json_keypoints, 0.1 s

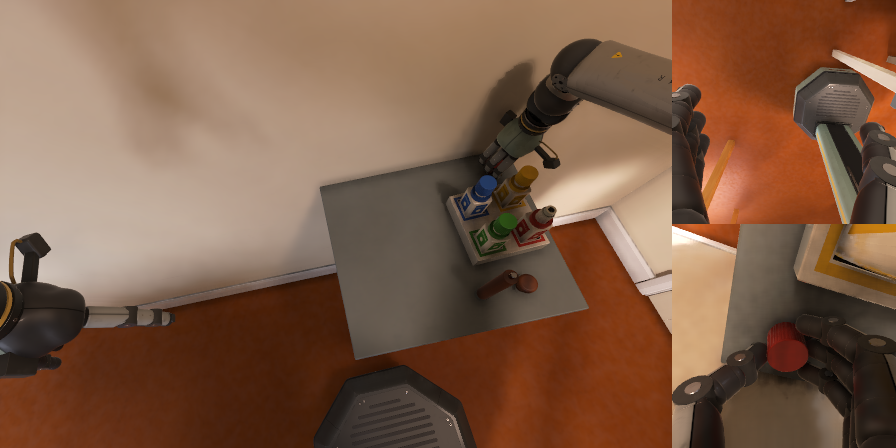R 667 -389 29, 7 3 -100, -36 93 1, 29, tips 0 -21 144, 23 19 145, 0 25 147, -23 18 145. L 411 380 278, 0 0 -100, 0 -100 0, 126, tips 0 76 145, 23 -74 147, 0 -74 147, -23 -74 147. Base. Camera 295 65 707, 41 -4 -91, -22 -97 -6
{"right": {"points": [658.2, -393.0, 148.2, 675.6, -411.6, 28.5, 657.9, -366.3, 28.7], "thumb": [0.0, -21.4, 144.0], "index": [23.0, 18.6, 145.3], "middle": [0.0, 25.0, 146.9], "ring": [-23.0, 18.2, 145.4]}, "left": {"points": [411.5, 379.9, 397.6, 411.3, 306.8, 277.7, 411.3, 452.9, 277.5], "thumb": [0.0, 75.7, 144.9], "index": [23.0, -74.1, 146.5], "middle": [0.0, -74.1, 146.5], "ring": [-23.0, -74.1, 146.5]}, "base": [0.0, 0.0, 0.000]}

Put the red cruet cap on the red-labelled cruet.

{"right": {"points": [657.2, -392.9, 169.9, 671.8, -404.5, 50.2, 659.6, -373.2, 50.4], "thumb": [0.0, -16.3, 142.4], "index": [23.0, 18.5, 145.4], "middle": [0.0, 16.6, 145.2], "ring": [-23.0, 17.6, 145.2]}, "left": {"points": [411.4, 379.9, 397.6, 411.1, 306.7, 277.7, 411.1, 452.8, 277.6]}, "base": [0.0, -0.1, 0.000]}
